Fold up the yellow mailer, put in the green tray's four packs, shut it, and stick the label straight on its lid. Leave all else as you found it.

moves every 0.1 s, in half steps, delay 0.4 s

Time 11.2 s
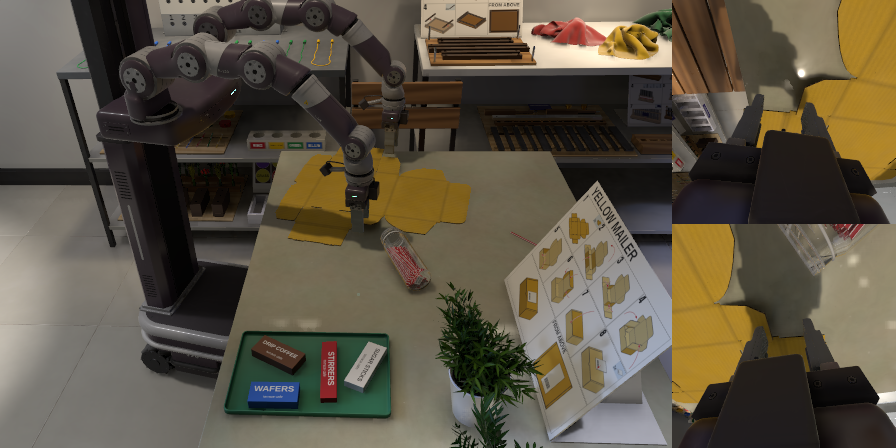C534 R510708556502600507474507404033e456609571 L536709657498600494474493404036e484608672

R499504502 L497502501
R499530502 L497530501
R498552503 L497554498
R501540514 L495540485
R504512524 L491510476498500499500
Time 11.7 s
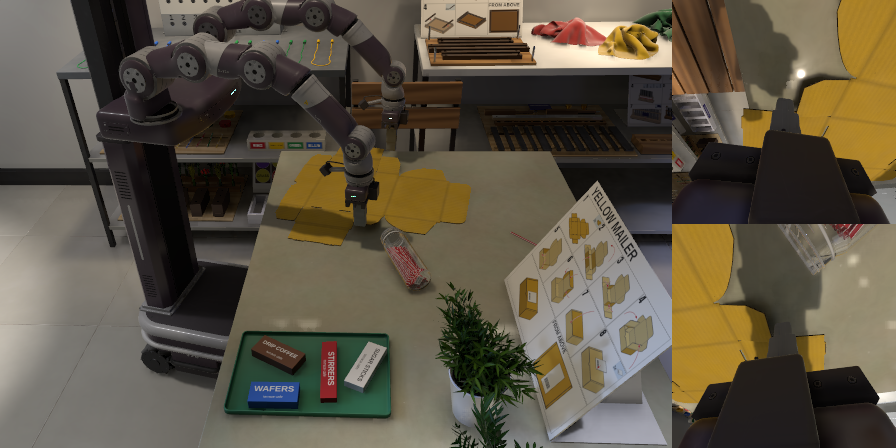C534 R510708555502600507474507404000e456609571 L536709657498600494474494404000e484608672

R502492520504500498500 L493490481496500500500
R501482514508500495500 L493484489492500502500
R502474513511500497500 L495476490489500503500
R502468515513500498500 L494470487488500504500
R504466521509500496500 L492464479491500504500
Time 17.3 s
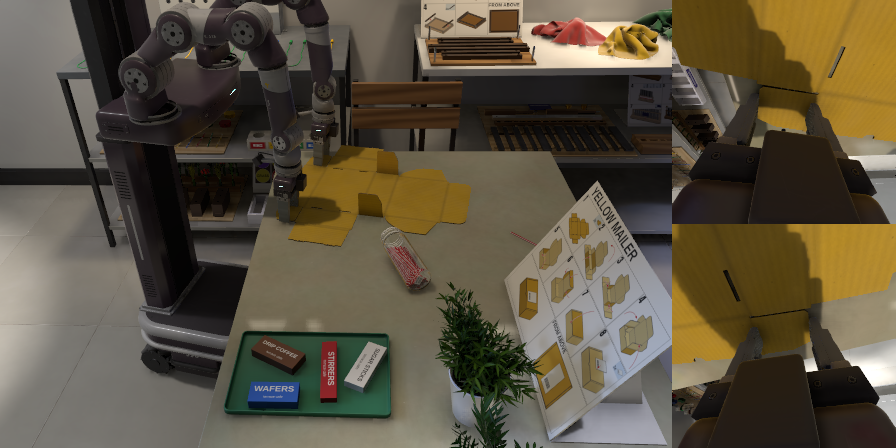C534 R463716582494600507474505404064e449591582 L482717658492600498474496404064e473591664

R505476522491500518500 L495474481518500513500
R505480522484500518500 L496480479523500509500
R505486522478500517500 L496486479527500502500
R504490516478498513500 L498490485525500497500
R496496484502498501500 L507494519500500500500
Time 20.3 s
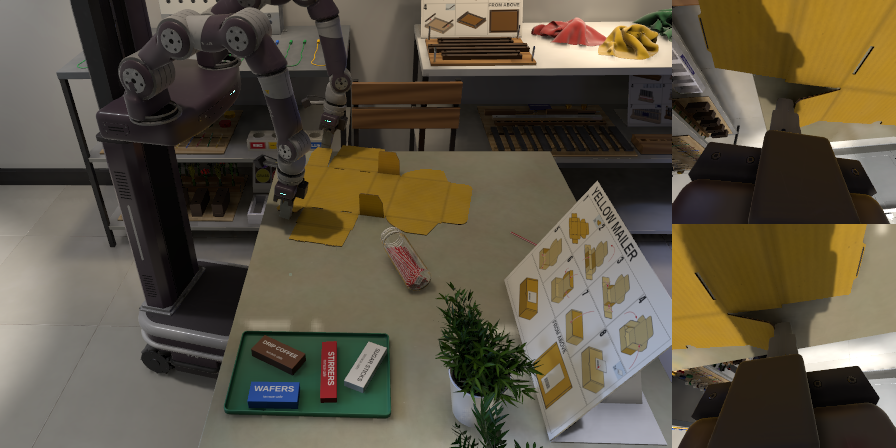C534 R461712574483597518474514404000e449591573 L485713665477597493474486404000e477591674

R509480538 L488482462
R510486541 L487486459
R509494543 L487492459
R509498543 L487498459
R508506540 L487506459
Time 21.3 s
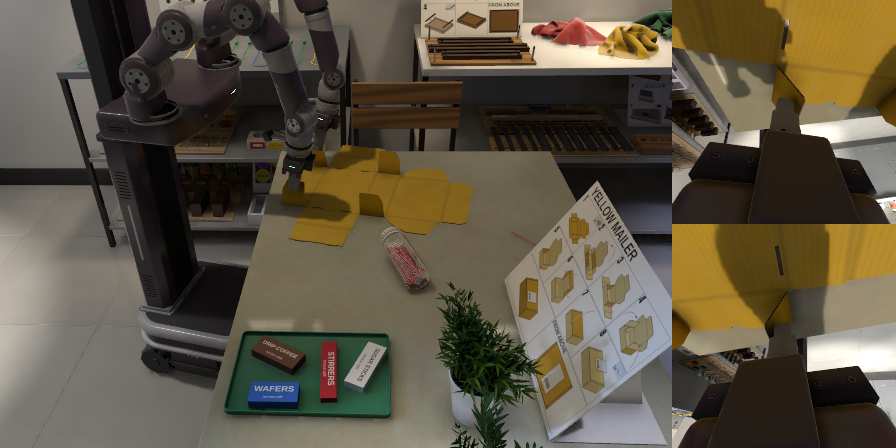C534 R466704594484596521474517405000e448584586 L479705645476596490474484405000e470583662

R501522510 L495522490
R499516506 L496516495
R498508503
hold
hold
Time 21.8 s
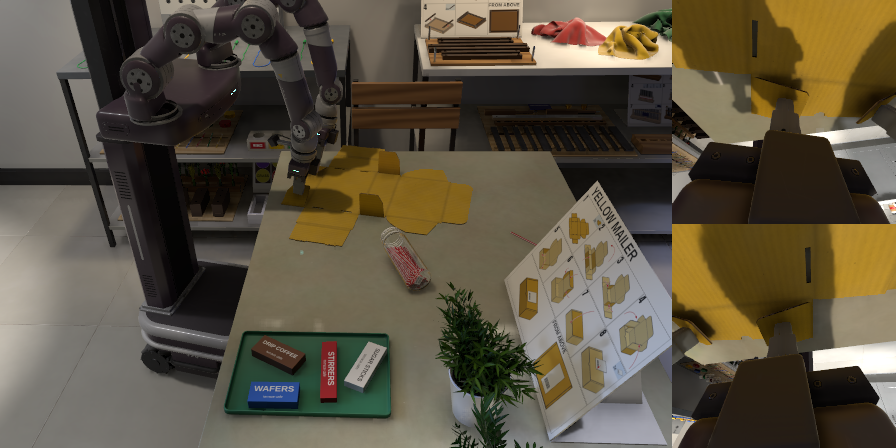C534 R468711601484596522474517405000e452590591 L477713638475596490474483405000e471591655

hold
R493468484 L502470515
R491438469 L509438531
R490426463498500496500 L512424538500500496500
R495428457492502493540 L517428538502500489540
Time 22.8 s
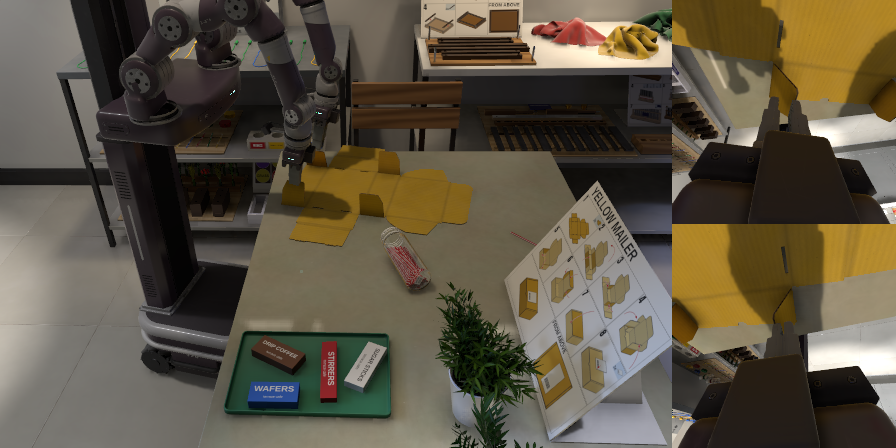C534 R467697592489598519474515405019e446579587 L482698647481598490474485405031e467579662

R526544403490500489500 L574544571504500486500
R517542419490502489500 L557542565504498486500
R510534438491502492500 L540532550504498486500
R503520464492500493500 L520518529
L505506510
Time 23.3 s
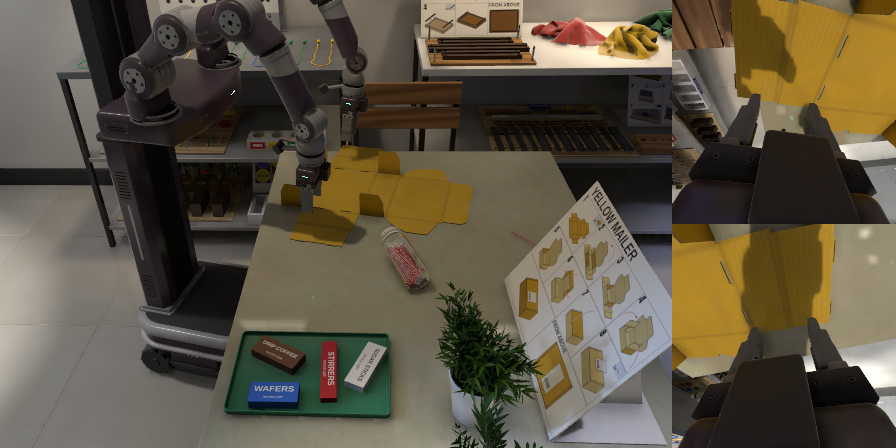C534 R480700564497599512474511404060e446583573 L506701664491599492474489404060e474583674

hold
hold
R502528497 L503528499
R506556494 L504554498
R504550498 L502550497
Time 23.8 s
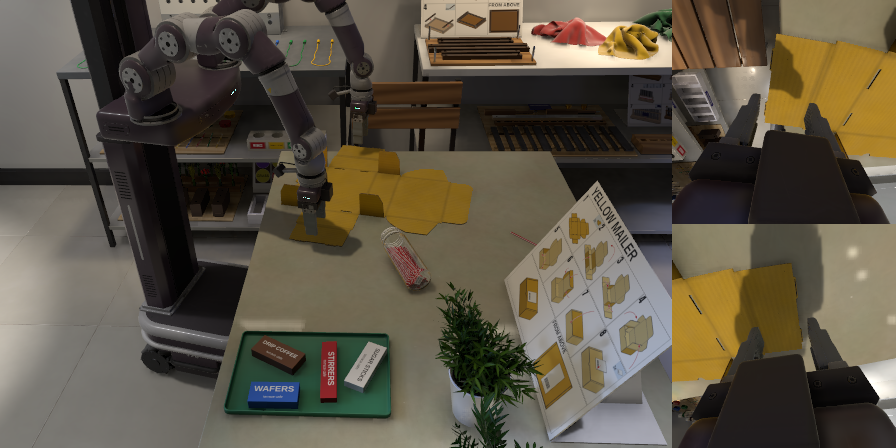C534 R482706553502600507474507404060e446590566 L513707673498600493474493404060e479590681

R501528505 L499530495
R503510518 L492510483
R506504529500500500500 L489500472
R504500524 L494498480
R503494514 L497492489
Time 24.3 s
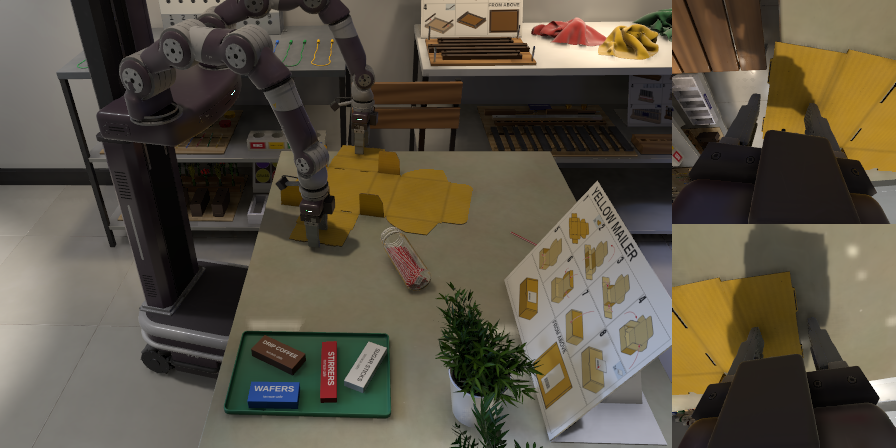C534 R483716553502600507474507404060e449598565 L514717672497600494474493404060e481597680

R502484513 L495484490
R499478513 L493478489
R499474518500500500500 L492474486501500498500
R500474519493500503500 L490472485508500498500
R501476522485500505500 L492474483515498498500
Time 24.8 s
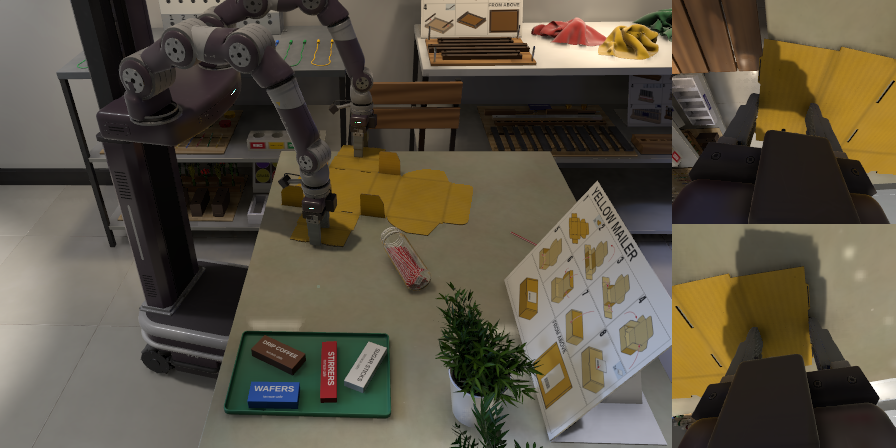C534 R484716555502600505474505404063e450598567 L514716669499600495474495404063e481598677

R502480524480500506500 L491480480521498496500
R503486525477500507500 L492486479525500494500
R502490524473500509500 L492490479529500492500
R502494524470500510500 L492492479531500491500
R500498519474500508500 L495494485526500492500
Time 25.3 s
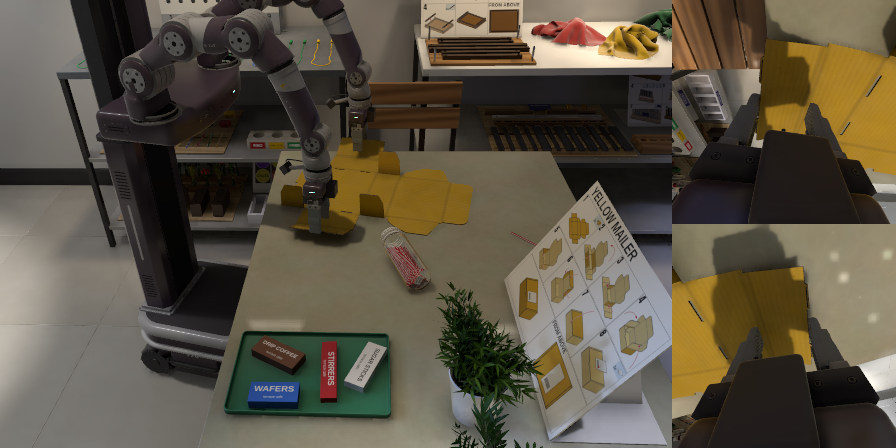C534 R484708557498600493474493404062e450592573 L513709667502600506474507404062e478592673

R496500495501500498500 L500498507500500500500
R489504472526500492500 L507502530474500508500
R489506468537500490500 L507506535462500509500
R491510473540500489500 L504510528462500509500
R493512477538500488500 L503512523462500509500
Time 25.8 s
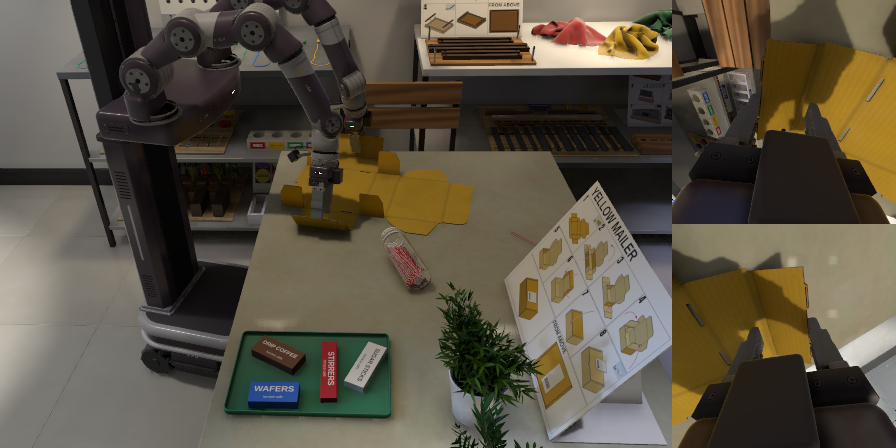C534 R485705561491594468475466409061e453593587 L512706664509594533475534409061e473592659

R495516481534500490515 L505516519464500509515
R498532492520500494500 L502534508478500505500
R503546507508500495500 L500546493
R504532521 L494532480
R504508528 L489508472
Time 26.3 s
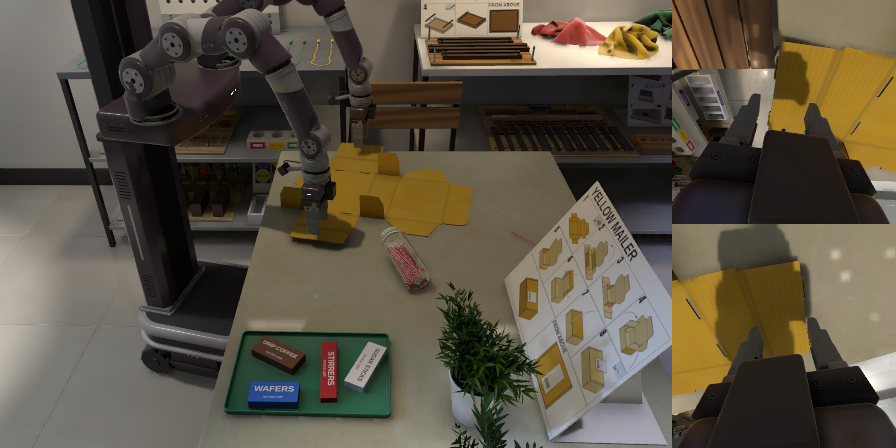C534 R483708553500600500474500404060e449591570 L514709671500600500474500403063e478591675

R501492522 L491492480
R500482512 L493482489
R502472513 L495472490
R502466515 L494466487
R504462521 L492464479
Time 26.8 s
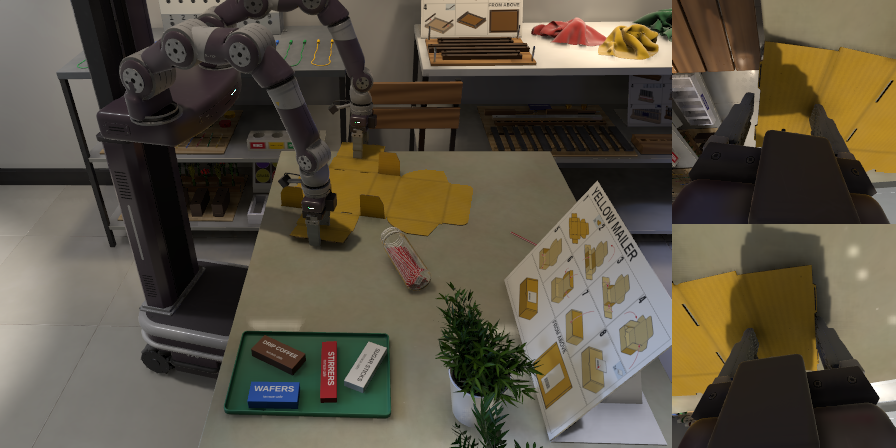C534 R484716557502600507474507404075e450598567 L513716668498600494474494404075e481597677

R506464529 L491464473
R506470536 L490468466
R508478540 L487476459
R509488543 L487486457
R511494544 L487494457
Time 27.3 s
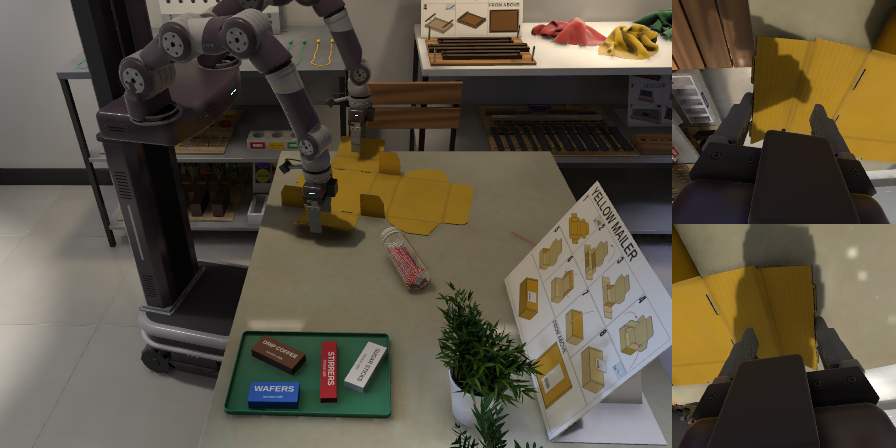C534 R485707561502600506473507404075e449592571 L512708664499600494474494404076e478591675

R508498537 L488498462
R506500529 L491500473
R503504523 L494504480
R502510515 L495510485
R499518502 L498518496
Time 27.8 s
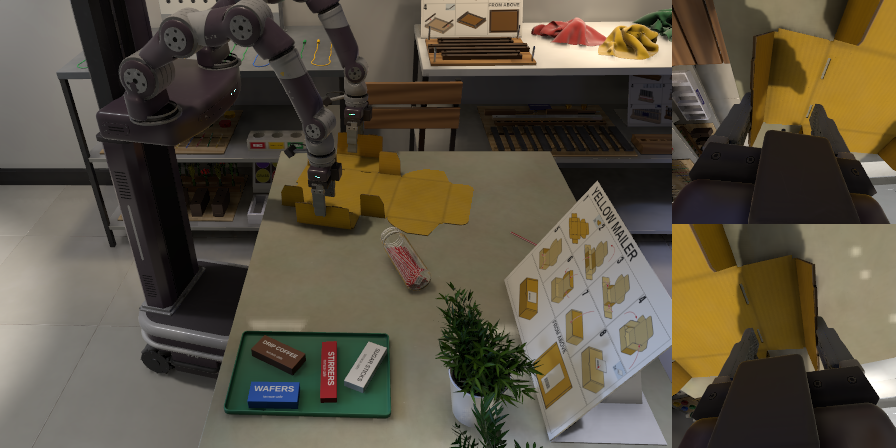C534 R488703572502600506474507404075e450587578 L509704653498600494474494404075e475587668

R496526488500500500485 L502526513498500499484
R489534468497500501500 L507534535503500499500
R486536454495500501500 L512536549505500499500
R488526455492500502500 L511526547507500497500
R489512465492500502500 L507514535508500498500
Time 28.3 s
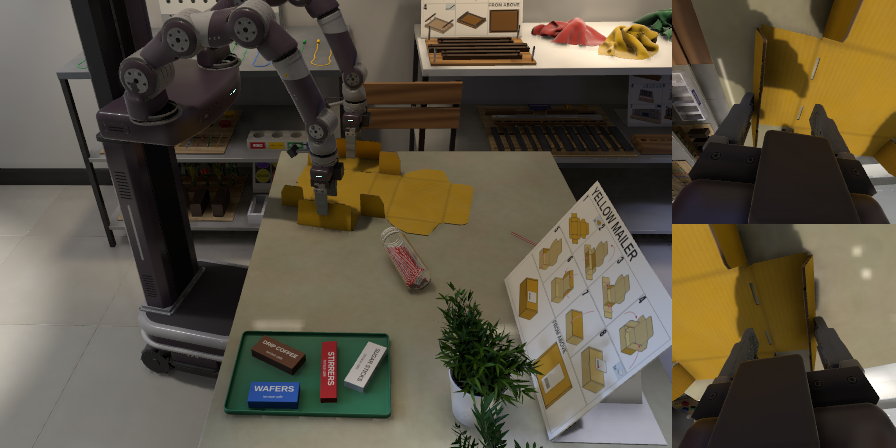C534 R489706575502600506474507404075e451589581 L508707650498600494474494404075e475589665

R493502481 L502504520
L500498507
L499498502501500498500
R498498499498500499460 L500498500501500498460
R498498499498500499460 L497498501500500500460
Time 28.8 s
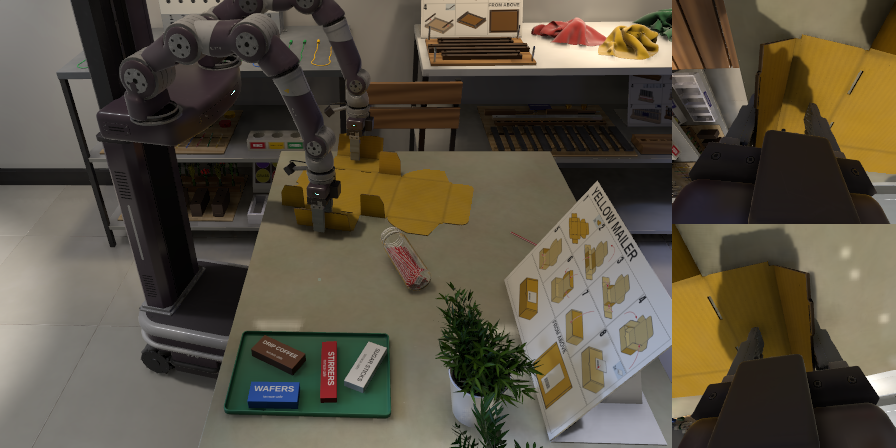C534 R486713565500600501474501404060e452595576 L511714660499600500474499404059e478595669

R499498502500500500460 L497498501500500500460
L497498501500498500480
hold
R498498499500500500460
R498498499500500500480 L500500500
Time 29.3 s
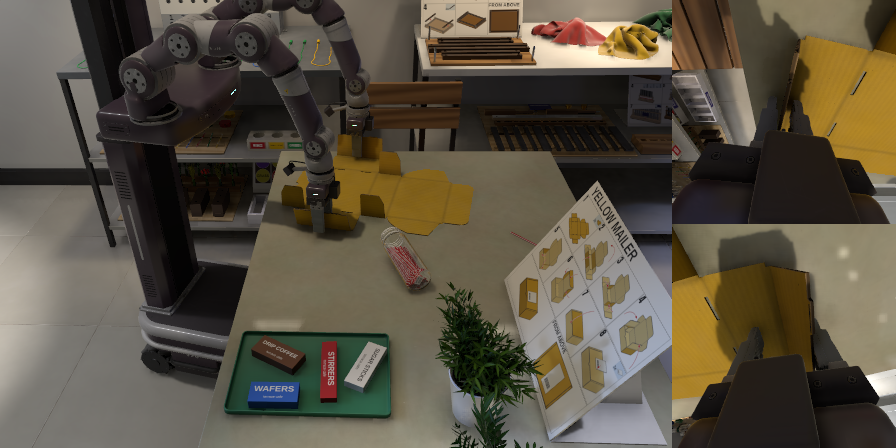C534 R486713564500600500474500404060e452595575 L511714660500600500473500404014e478595669

hold
hold
hold
R497482501e503484502 L497480501e500502500
R498462503 L497462498
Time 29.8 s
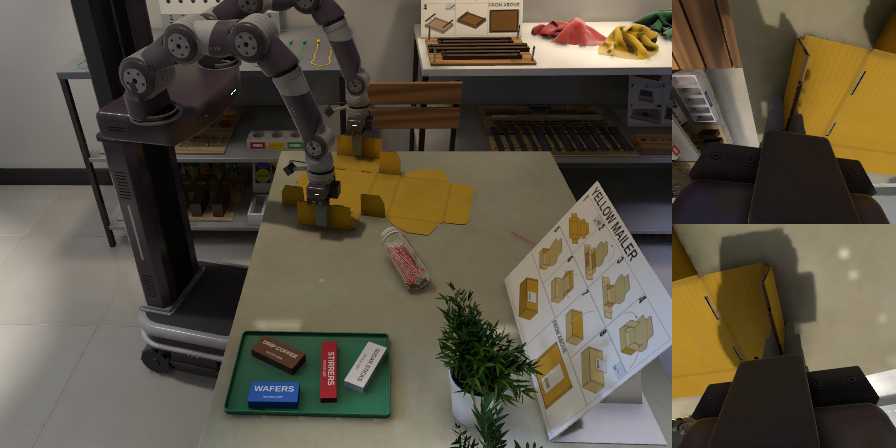C534 R486713564500600501474501403006e452595575 L511714660500600500474500404006e478595669

R500452512 L495450490
R503448523 L492446479
R507448535 L489446465500500500500
R511452547 L485450456
R512460557 L484460446
R514470562 L482472440
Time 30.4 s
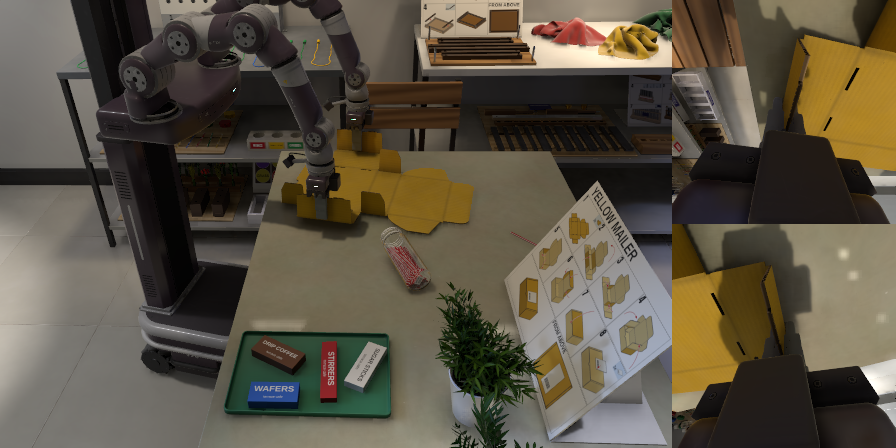C534 R486706565500600500474500403006e451589576 L511707659500600500474500403006e476590669

R515482560 L484484441
R510494546 L486492454
R499500502 L499498497
R488504455 L511504544
R481518435 L516518566
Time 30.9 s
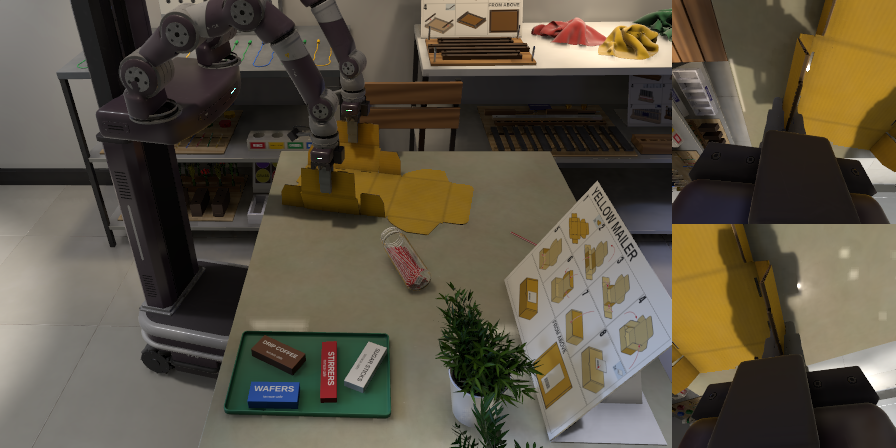C534 R489695578500600499474500404006e449581586 L507696647500600501473501404006e469581662

R480528436 L516530566
R486520461 L508522540
R494506487 L502506513
hold
hold
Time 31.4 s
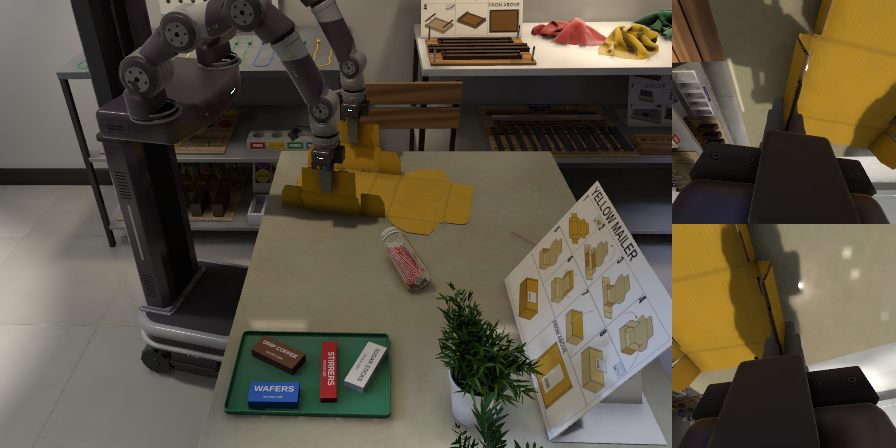C534 R489696575500600501474501403006e449582583 L508697650500600500473500404006e471582664

R498484499500500500540 L500484504500498500540
R499468495500500500540 L500468507500498500540
R497452493498500499535 L499460506500500500526
R497440498 L498456503
R499432513 L496448502
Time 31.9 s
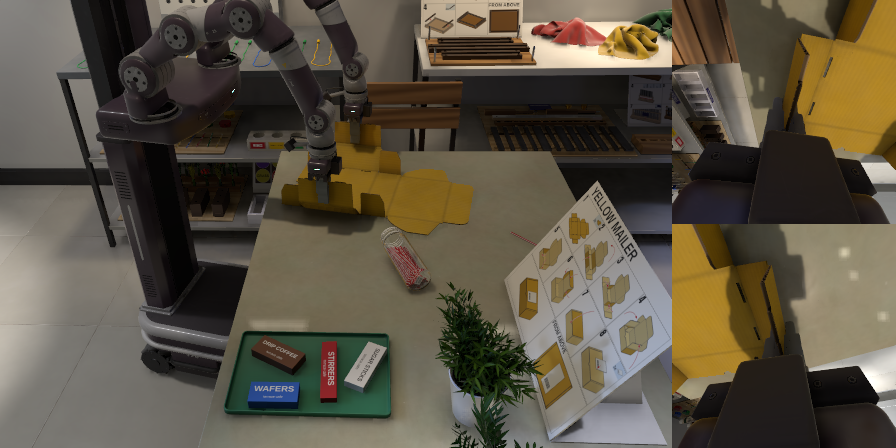C534 R487699570500600501474501403006e449584580 L509700655500600500473500404006e472584667

R505432531501496503500 L492444502500504500500
R510458557501470503500 L474448501500528500500
R513486578500444500540 L456458495500554500540
R515504587500434500540 L442478491500566500540
R514514588500432500514 L435494488502568501512
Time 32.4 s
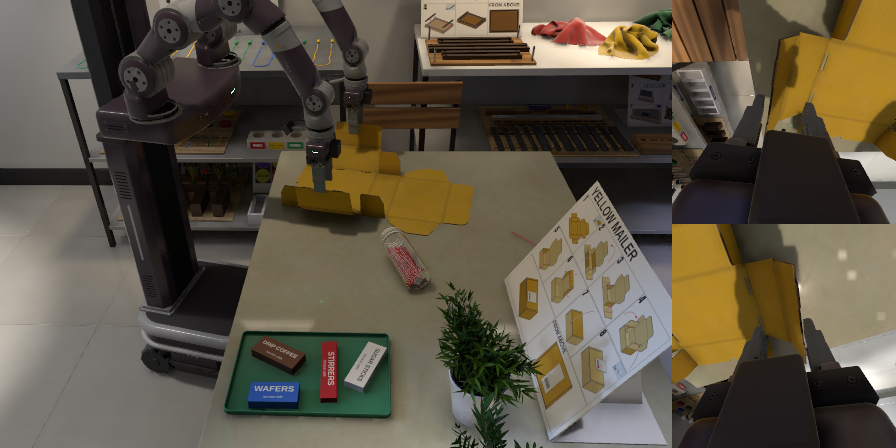C534 R487686570501600500474500403050e444574582 L510689656500600500474500404050e468576669

R514526585501434498500 L435506488502568501500
R514536581503434499500 L436516487499566502500
R513550571503432499500 L440526487499566502500
R512562561501432498500 L449534488502566501500
R510568548501434498500 L464540490500566500500
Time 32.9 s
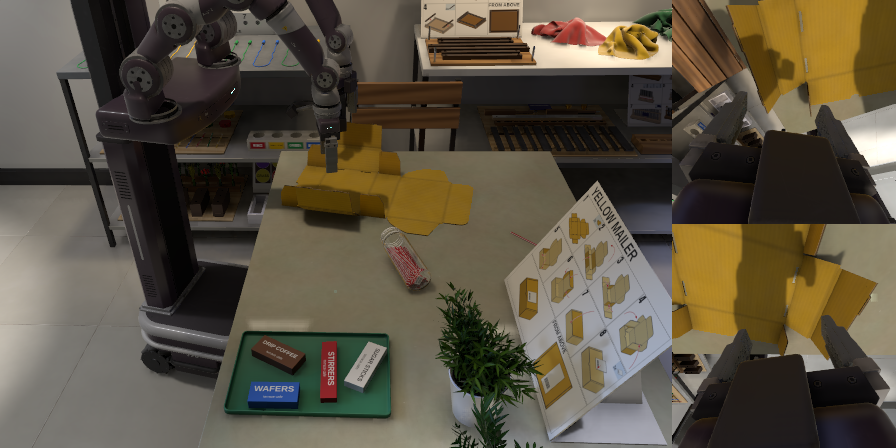C534 R491682590500600499522499402094e445573594 L497680654501600500432501427092e459566668

R508568540501432498500 L476544493499566502500
R506558532501432498500 L485538493499566502500
R506544525501438498500 L491530495500562500500
R502522513501462498500 L492516498500538500500
R498506503
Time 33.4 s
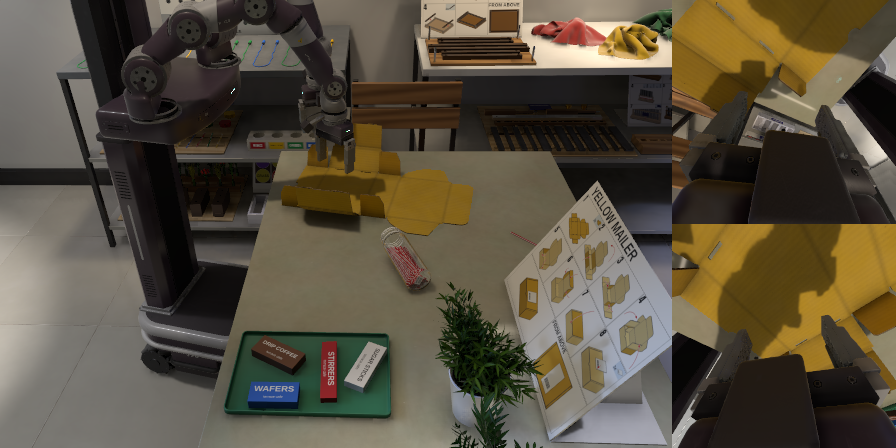C534 R495697609500600500576500436094e452585605 L483689651501600500401501483092e456568664

hold
hold
L500498500
hold
hold
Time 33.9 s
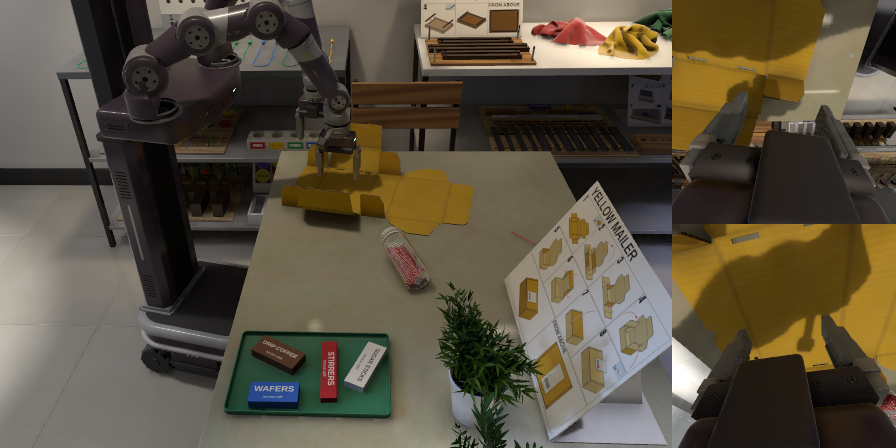C534 R496707614500600500597500474094e455593609 L481696650500600500404499526092e459572661

R500498500 L498498499
hold
R498498499
hold
hold
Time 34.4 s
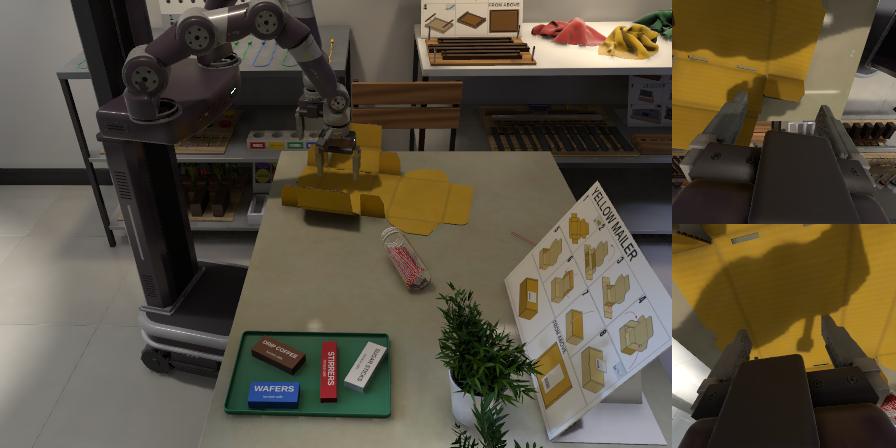C534 R496707614500600500596500474094e455593609 L481696650500600500403500526092e459572661

R500526496 L501532494
R502552489 L503562490
R502548492 L502568492
R499528497 L499558497
R496516500 L497536501
R496512500 L497514501
R496514500 L503496499
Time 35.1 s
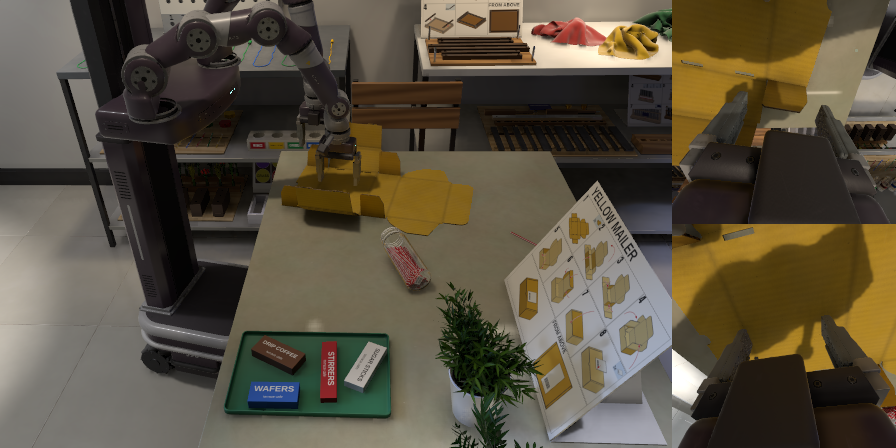C534 R497712613500600500596500474094e457599608 L482703649499600500403499526092e463579659

L511482497
L515478495
L515478495
L516476496
L520474494
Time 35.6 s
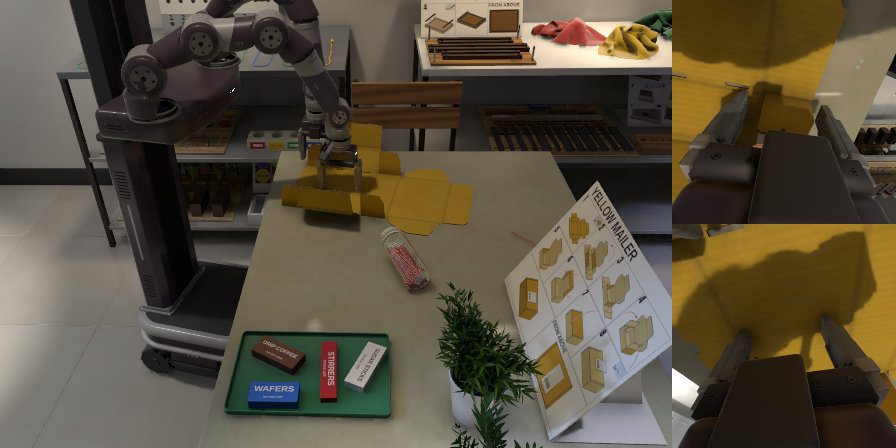C534 R497716613500600500596500474094e457602608 L482711648500600500403500526092e466586657

L530474490
L539474486499500497500
L547478484
R502500501 L495504501500500500500
hold
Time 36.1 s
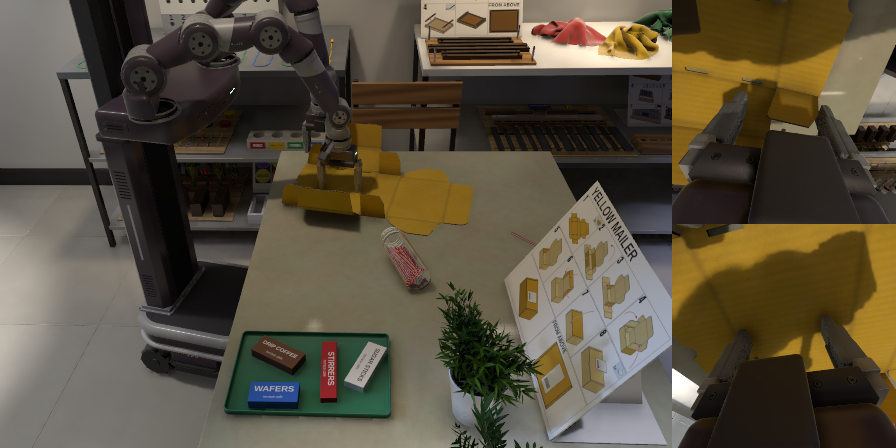C534 R497716613500600500596500474094e458602608 L486705647499600500403499526093e465582658

hold
R496500500
hold
R497498498 L499496502500500500460
R493488484500502500500 L494478513500502500460
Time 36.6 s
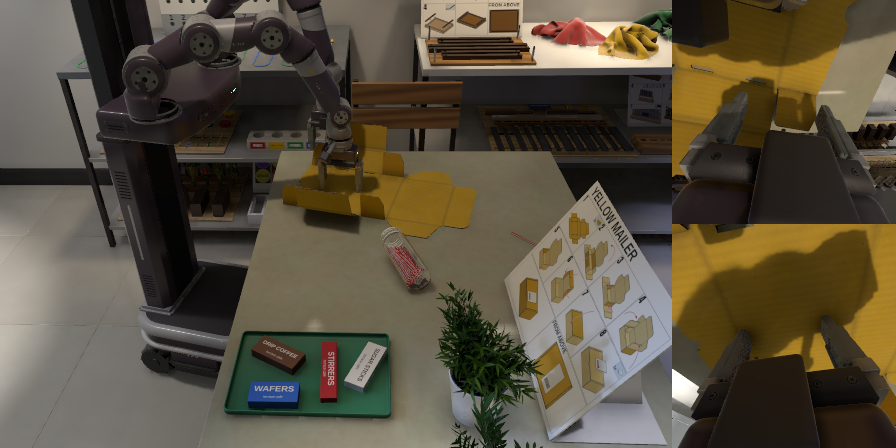C534 R498716613500600500596500474094e457602608 L489703646499600501403498526092e465581658

R493478470500504500500 L491458527500502500460
R492488467500506500500 L491470549499504497460
R493508473500506500500 L494498567501504498466
R496518484 L499526551500504500500
R500518493 L503542523
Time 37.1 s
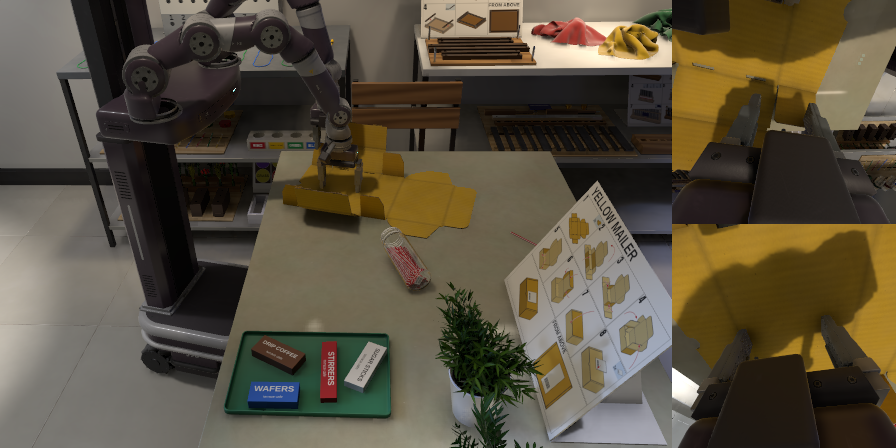C534 R498715611500600500596500473094e457601607 L489701647499600500404499527052e464579660

R499512497 L498534503
L495518490501502498500
L491504473
L489496460
L488496455
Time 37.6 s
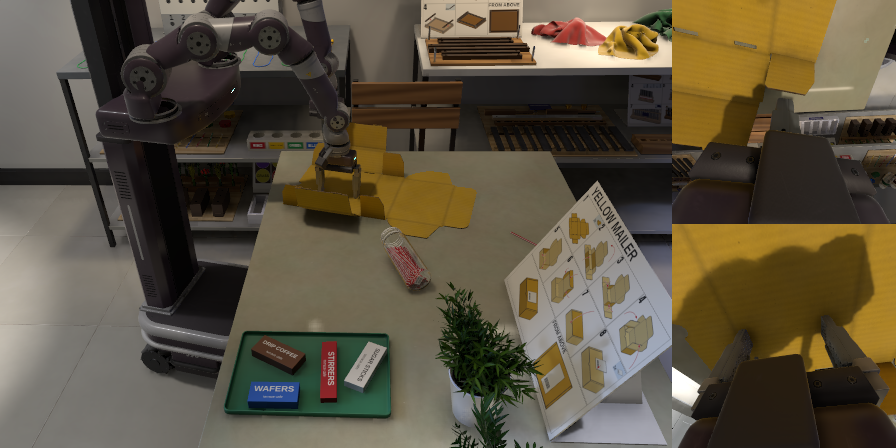C534 R496716606500600500595500470093e458601603 L488702659500600500404500530000e466579667

L487500457
L484508460
L486518461
L491526469
L493528477
